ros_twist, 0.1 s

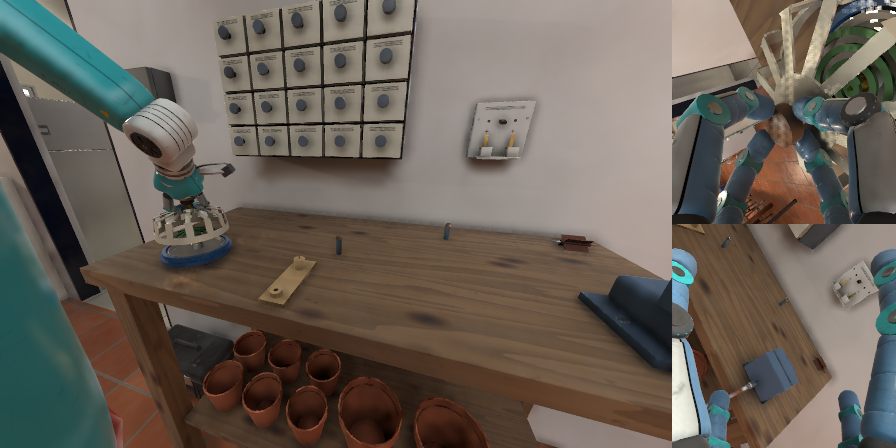R 344 -244 330, 43 88 -19, 90 -43 2, 126, tips 0 -73 123, 72 0 123, 0 72 123, -72 0 123. L 268 655 137, 20 72 -66, 57 -63 -53, 22, tips 0 17 122, 18 0 122, 0 -18 122, -17 0 122. Base. Head 44 20. Camera 143 64 264, 68 65 -34, 69 -72 0

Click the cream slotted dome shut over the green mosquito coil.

right_twist: {linear: {x: 0.000, y: 0.000, z: 0.000}, angular: {x: 0.00, y: 0.00, z: 0.00}}
right_gripper: {position: 0.126}
right_thumb: {thumb_x: 0.000, thumb_y: 0.000, thumb_z: 0.000}
right_index: {index_x: 0.000, index_y: 0.000, index_z: 0.000}
right_middle: {middle_x: 0.000, middle_y: 0.000, middle_z: 0.000}
right_ring: {ring_x: 0.000, ring_y: 0.000, ring_z: 0.000}
left_twist: {linear: {x: -0.009, y: 0.000, z: -0.080}, angular: {x: 0.00, y: 0.00, z: 0.00}}
left_gripper: {position: 0.007}
left_thumb: {thumb_x: 0.000, thumb_y: 0.000, thumb_z: 0.000}
left_index: {index_x: 0.000, index_y: 0.000, index_z: 0.000}
left_middle: {middle_x: 0.000, middle_y: 0.000, middle_z: 0.000}
left_ring: {ring_x: 0.000, ring_y: 0.000, ring_z: 0.000}
cmd_vel: {linear: {x: 0.000, y: 0.000}, angular: {z: 0.00}}
head: {pan: 0.00, tilt: 0.00}
